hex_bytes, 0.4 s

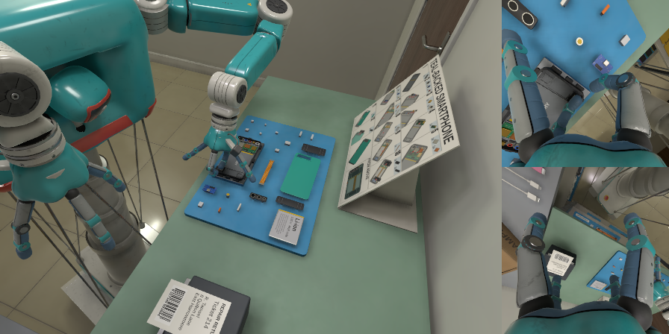R -230 368 256, 0 100 0, 59 0 81, 126, tips 0 -73 123, 72 0 123, 0 72 123, -72 0 123. L -51 552 534, -10 96 -26, -35 -27 -90, 20, tips 0 17 111, 94 0 110, 0 -16 111, -95 0 110. Camera 592, 4 70 71, 100 -6 0

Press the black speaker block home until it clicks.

8008008008008008000008008008008008008008008008008008008007FD87184168A7F57FFD7580080080081A8007E48008008007EF8007EB
